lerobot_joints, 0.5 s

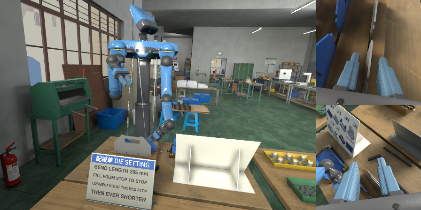R joints -5 35 117 31 -107 162, 620 -58 1357, 55 55 -64, 71 -71 0, 32. L joints 2 23 51 47 -89 70, 523 64 925, -14 -74 -66, -98 19 0, 32. Torso joints 845. Base. Camera 1745 104 1484, -97 3 -22, 2 100 4
{"right_j1.pos": -4.9, "right_j2.pos": 35.4, "right_j3.pos": 117.1, "right_j4.pos": 31.4, "right_j5.pos": -106.8, "right_j6.pos": 161.9, "right_grip.pos": 34, "left_j1.pos": 1.6, "left_j2.pos": 23.4, "left_j3.pos": 51.4, "left_j4.pos": 47.5, "left_j5.pos": -89.2, "left_j6.pos": 70.5, "left_grip.pos": 34, "t1.pos": 845.0, "forward.pos": 0.0, "left.pos": 0.0, "turn_left.pos": 0.0}

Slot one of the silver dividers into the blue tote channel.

{"right_j1.pos": -4.9, "right_j2.pos": 35.4, "right_j3.pos": 117.0, "right_j4.pos": 31.4, "right_j5.pos": -106.8, "right_j6.pos": 161.9, "right_grip.pos": 34, "left_j1.pos": 1.3, "left_j2.pos": 23.5, "left_j3.pos": 51.2, "left_j4.pos": 47.0, "left_j5.pos": -88.9, "left_j6.pos": 70.8, "left_grip.pos": 0, "t1.pos": 845.0, "forward.pos": 0.1, "left.pos": 0.1, "turn_left.pos": 0.0}
